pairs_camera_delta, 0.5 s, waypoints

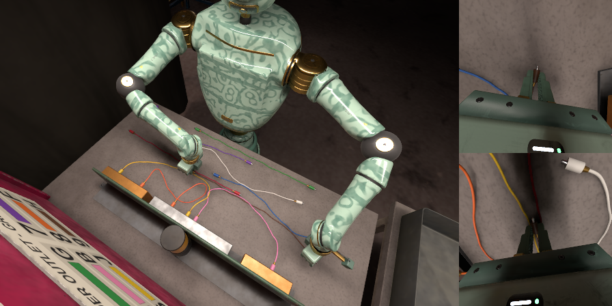R -167 75 915, -12 48 87, 50 -72 47, 12. L 304 379 753, 11 68 72, -82 47 -32, 11. Base. Camera 842, 4 -52 -85

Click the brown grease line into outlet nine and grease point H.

R: position x=+0 y=-9 z=-14 rotation rx=+0.1 ry=-0.4 rz=-0.7 grip=-11 | L: position x=+0 y=-13 z=-20 rotation rx=+0.0 ry=+0.3 rz=+0.4 grip=-11
